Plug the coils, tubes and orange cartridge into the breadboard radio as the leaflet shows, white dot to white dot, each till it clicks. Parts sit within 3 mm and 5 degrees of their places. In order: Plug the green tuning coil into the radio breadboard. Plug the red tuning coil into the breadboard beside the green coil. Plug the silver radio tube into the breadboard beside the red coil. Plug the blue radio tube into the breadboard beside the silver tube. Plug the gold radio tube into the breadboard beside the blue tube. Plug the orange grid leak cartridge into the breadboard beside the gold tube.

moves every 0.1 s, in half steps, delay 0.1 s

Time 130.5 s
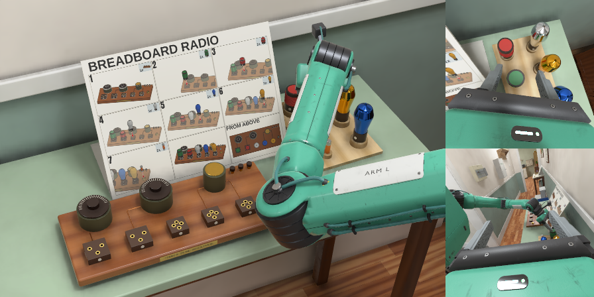C543 R647659567416507447447510585110e740726559 L557742557504578562600500493066e532707434

L497514485513520497500
L499516492508512499500
L499510494504506498500
hold
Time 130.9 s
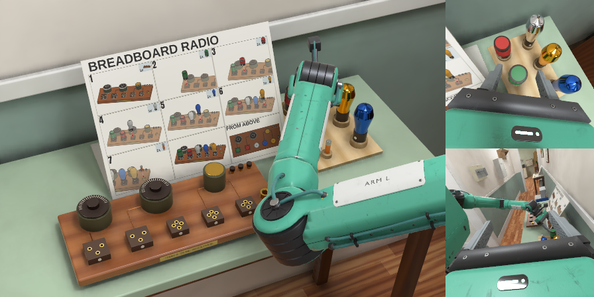C543 R647659567416507447448510585110e740726559 L556745554513573567598500480066e531708426

hold
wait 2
L503498500
hold
L504498498
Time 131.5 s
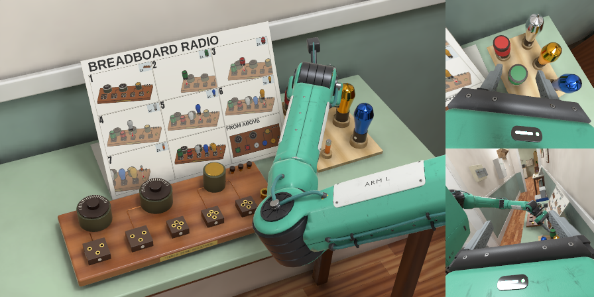C543 R647659567416507447447510585110e740726559 L556745554514573567598500480066e531708426

hold
hold
hold
L500516503
L501534506
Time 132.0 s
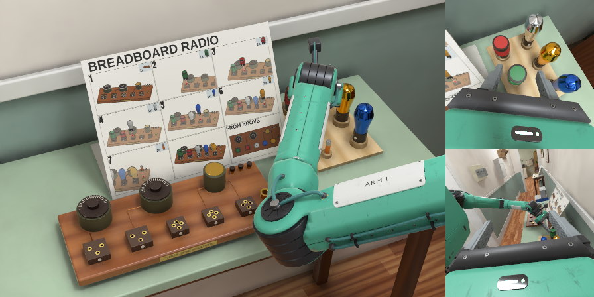C543 R647659567416507447447510585110e740726559 L556745554514573567598500480066e531708426

L502542507
L499540507
L502532504
L503522503
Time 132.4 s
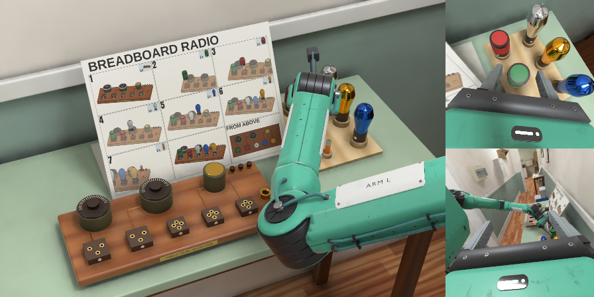C543 R647659567416507447448510585110e740726559 L556753556514573567598500480066e534711427

hold
hold
L500498497
L500498497500500500463
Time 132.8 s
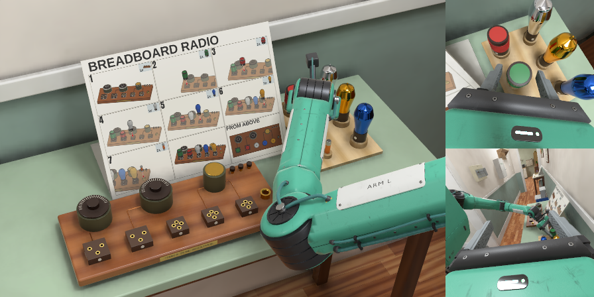C543 R647659567416507447448510585110e740726559 L557756557514573567598500480066e534712428

hold
hold
hold
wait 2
L501482498
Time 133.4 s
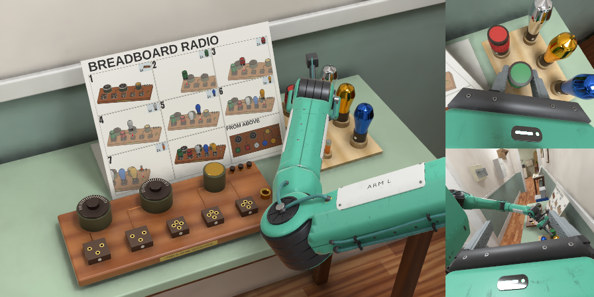C543 R647659567416507447448510585110e740726559 L557756557514573567598499480041e534712428

L501464498
L501436498
L498418496500498500500
L483412486500490500500
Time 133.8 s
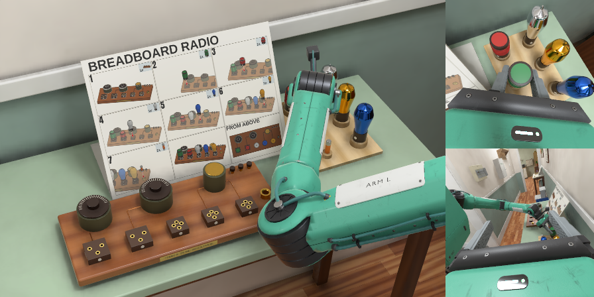C543 R647659567416507447447510585110e740726559 L557749557514573567598500480041e533710428

L466422475500478500500
L452446467500468500500
L445468460500464500500
L440484456502462501500
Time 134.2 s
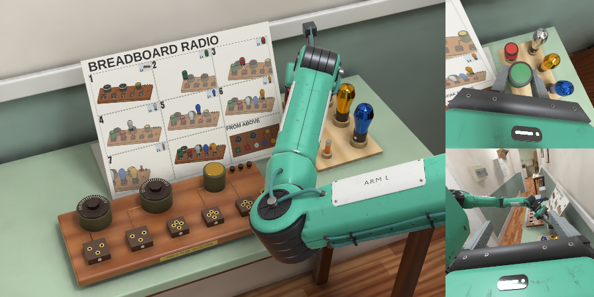C543 R647659567416506447447510585110e740726559 L551734552504573568600500494041e529705424

L441490455502460501500
L441494455500460500500
L441494455500460500500
L441494455500460500500
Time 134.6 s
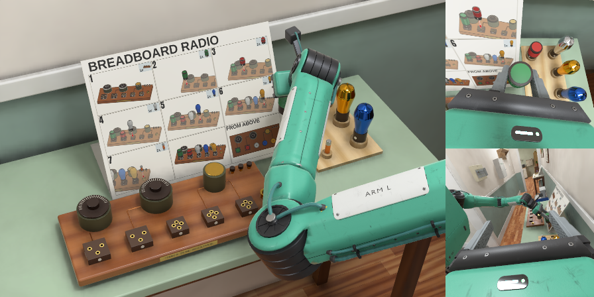C543 R647659567416507447447510585110e740726559 L538732543485573567598500522041e529705416

L443494453500460500500
L443494453500460500500e499496479
L443494453500460500500e498494483
L441494452499460502500
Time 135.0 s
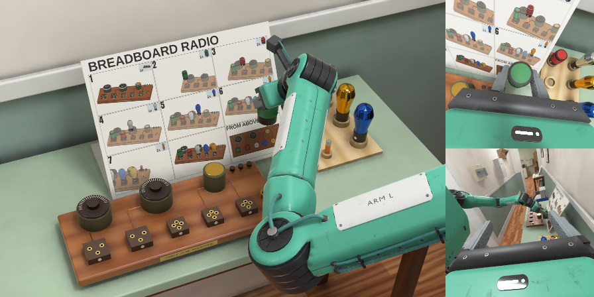C543 R647659567416507447447510585110e740726559 L526731534467573560587499549041e529705411

L444496452499460502500
L444494452500460500500
L442494450500460500500
L444494449499460502500
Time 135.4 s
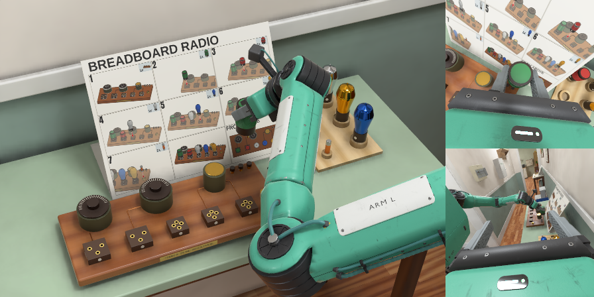C543 R647659567416507447447510585110e740726559 L513730525451573548570499572041e529704407

L445494450499460502500
L447494451500462500500
L445494450502462501500
L446494449502460501500
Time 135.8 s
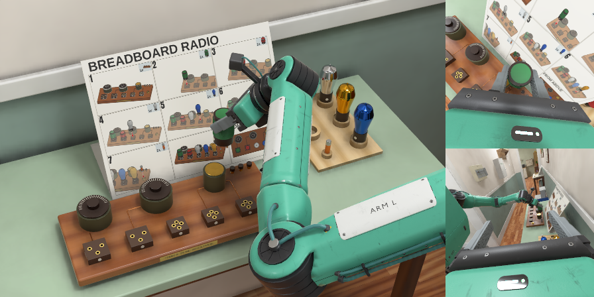C543 R647659567416507447448510585110e740726559 L501730514440573532547500588041e529704405

L448494450500460500500
L448494450500460500500e492488506
L448492450499460502500e483468505
L448492450499460502500e479458504
